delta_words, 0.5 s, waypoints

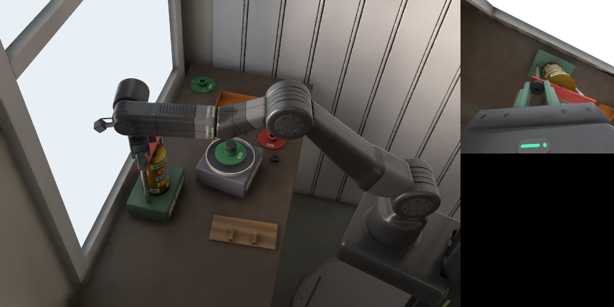R -207 991 845, 0 100 0, -26 0 97, 28. Camera 1250, 2 75 66, 100 -3 0

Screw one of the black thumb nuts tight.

R right 2 up 1 away 1 cw 64 close 12
